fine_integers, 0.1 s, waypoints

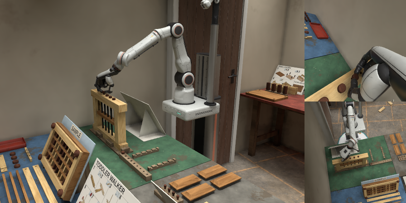R 621 -178 1091, 5 -8 -100, 50 -86 10, 6, tips 25 46 154, 25 85 157, 9 62 97, -14 58 86, -30 57 78. Base. Camera 1351 1583 1595, -52 -81 -29, -84 54 0
62051,-17822,109102,29405,7981,406,576,2459,4616,15427,2539,8455,15681,938,6190,9658,-1374,5799,8626,-3045,5689,7794,0,0,0

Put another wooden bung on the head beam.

62051,-17822,108502,29491,8012,268,0,2650,5668,14948,2727,7459,15271,939,6297,9125,-1414,5939,8119,-3041,5781,7501,16,21,1
